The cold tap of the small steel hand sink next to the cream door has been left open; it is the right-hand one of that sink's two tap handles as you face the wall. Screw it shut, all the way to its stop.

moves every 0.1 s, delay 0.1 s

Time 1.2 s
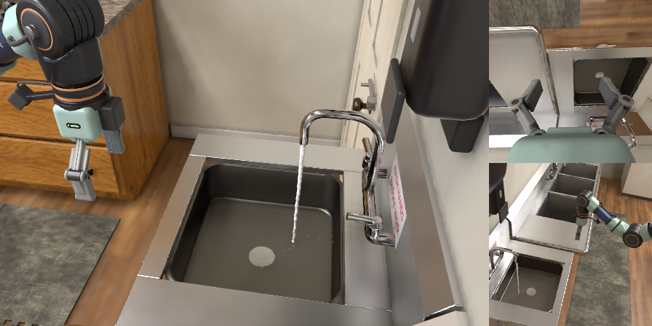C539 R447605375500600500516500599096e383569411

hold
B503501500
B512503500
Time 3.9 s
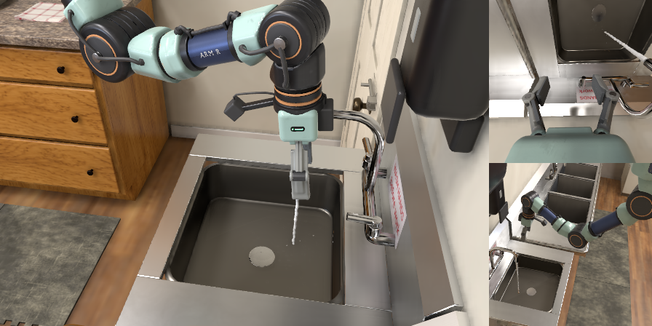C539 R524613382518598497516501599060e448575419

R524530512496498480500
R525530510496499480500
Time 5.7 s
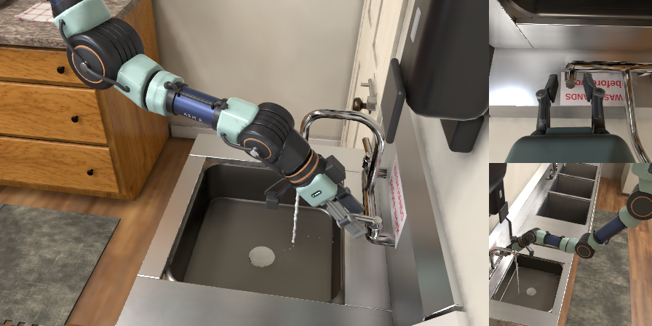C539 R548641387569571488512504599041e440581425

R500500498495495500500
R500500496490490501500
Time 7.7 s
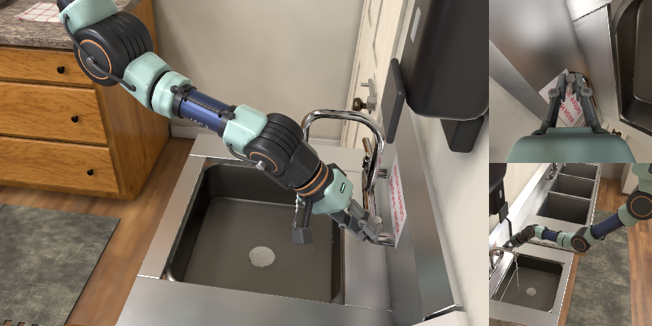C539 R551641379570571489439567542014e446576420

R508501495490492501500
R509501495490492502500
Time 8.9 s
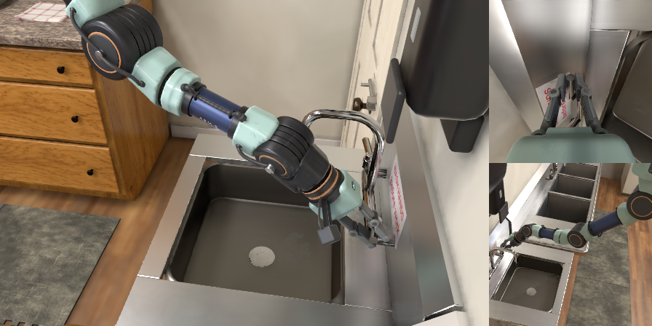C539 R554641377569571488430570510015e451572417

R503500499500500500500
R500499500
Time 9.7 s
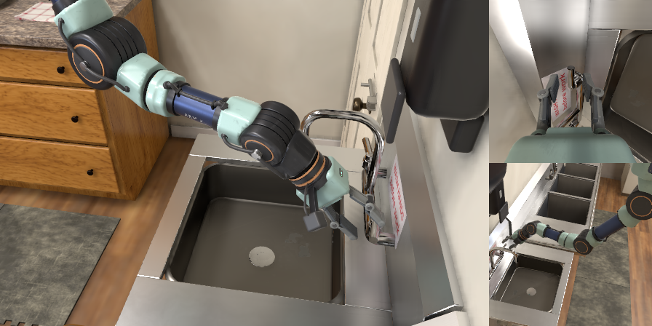C539 R545631379569571488429570510042e438581423

R466465506
R471471505
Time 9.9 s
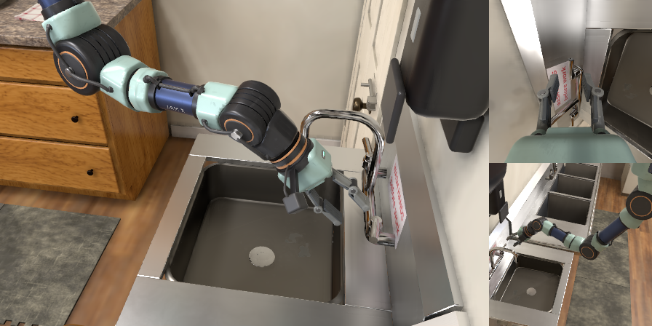C539 R538624380569571488430570510042e431585426

R478478503
R490489501
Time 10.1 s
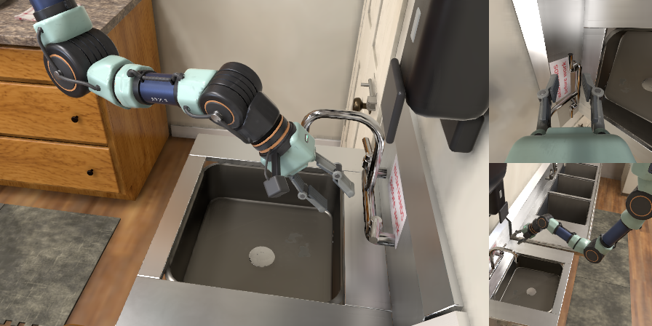C539 R534620381569571488430570509042e429586427

R497496501
hold
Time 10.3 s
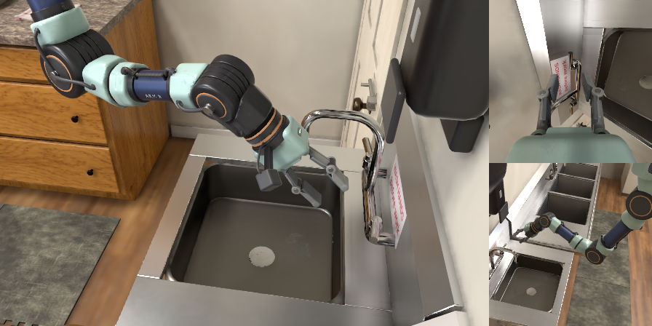C539 R532618381569571488430570510042e427587428

R500500500
hold
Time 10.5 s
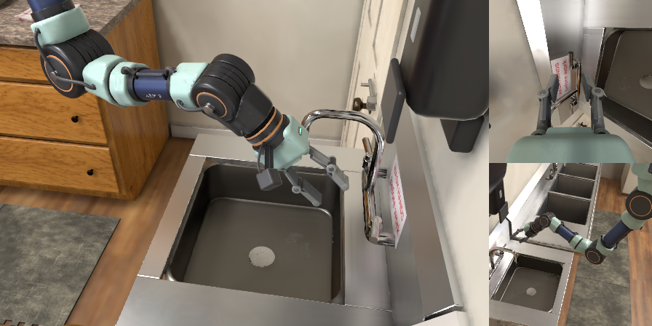C539 R532618381569571488430570510042e427587428

hold
hold
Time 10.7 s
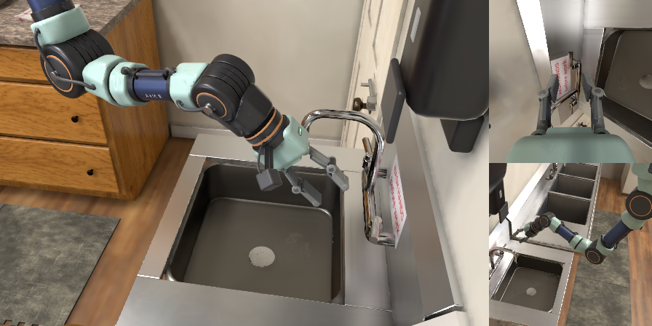C539 R532618381569571488430570510042e427587428

hold
hold
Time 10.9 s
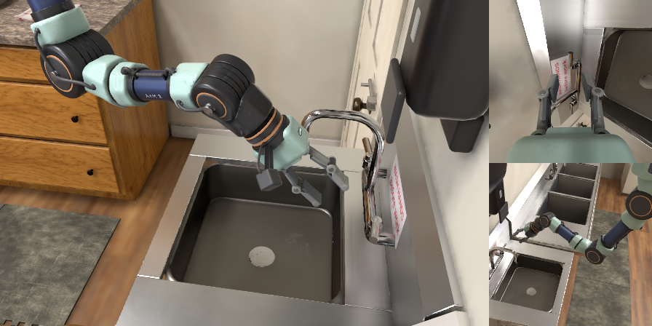C539 R532618381569571489430570510042e427587428

hold
hold
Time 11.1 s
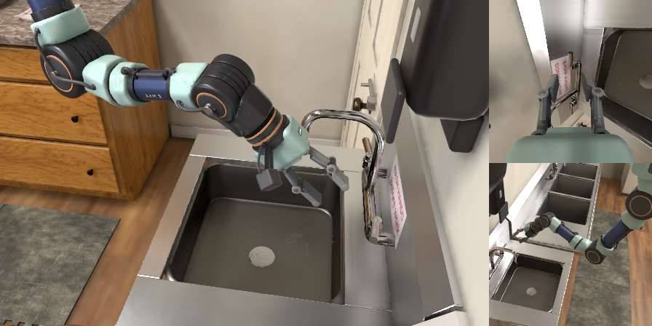C539 R532618381569571489430570510042e427587428

hold
hold
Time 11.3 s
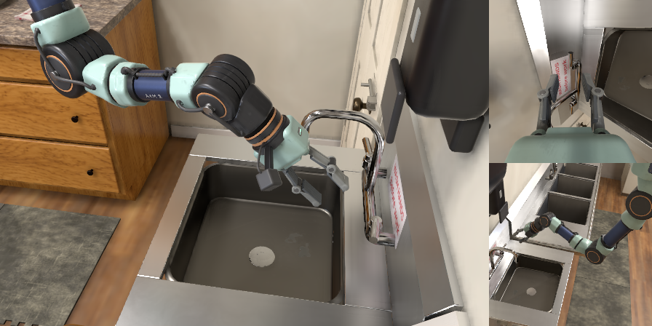C539 R532618381569571489430570510042e427587428

hold
hold
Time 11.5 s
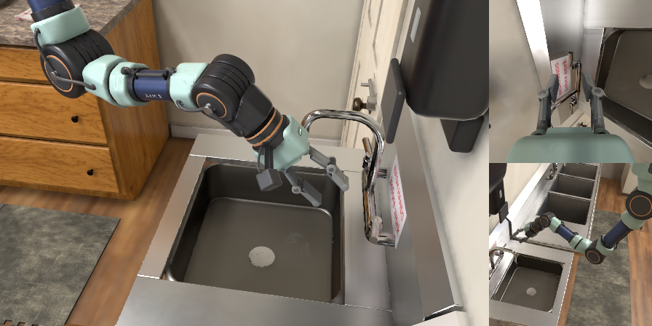C539 R532618381569571489430570510042e427587428

hold
hold
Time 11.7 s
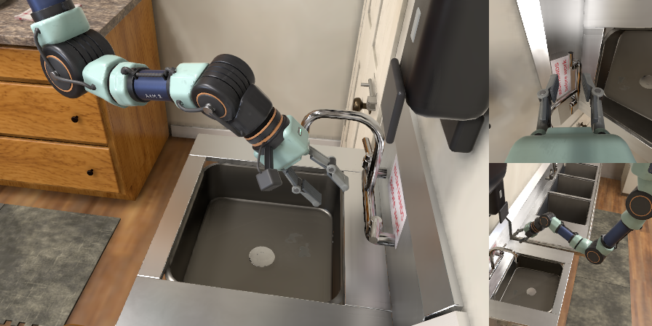C539 R532618381569571489430570510042e427587428

done
